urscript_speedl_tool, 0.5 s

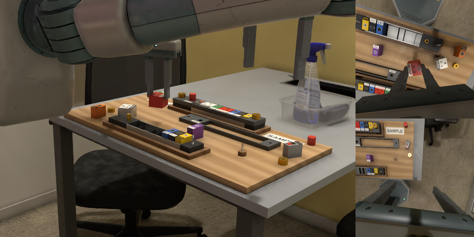R 204 208 1015, 0 100 0, 61 0 -79, 128. L -50 384 1442, 1 100 1, -93 1 37, 44. Camera 497, 1 30 95, 100 -2 0

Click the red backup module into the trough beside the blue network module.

speedl(in_tool([0.000, 0.001, 0.000, 0.00, 0.00, 0.00]), a=5) # right
rq_move(0) # right
speedl(in_tool([0.147, -0.120, 0.000, 0.00, 0.01, 2.00]), a=5) # left
rq_move(188) # left
